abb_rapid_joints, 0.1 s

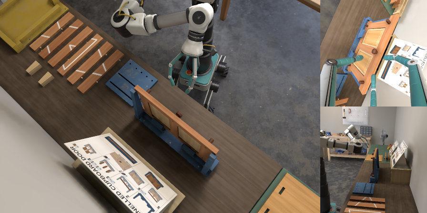R joints 78 12 -73 121 45 -115 112, 569 79 1202, 63 0 -78, 72 -37 59, 70, tips 0 -42 200, 35 20 199, -36 21 199. Torso joints 459. Base. Camera 1041 252 2255, -31 -20 -93, -37 93 -8
MoveAbsJ [77.5,11.8,-72.5,121.0,44.6,-115.4,111.7], vmax, fine, tool0;
g_MoveTo 69.7;
Set_thumb [0.0,-41.8,199.5];
Set_index [35.3,20.4,199.2];
Set_middle [-35.8,20.6,199.5];
Set_torso [458.8];
Set_base [0.0,0.0,0.0];

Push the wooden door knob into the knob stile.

Stop;
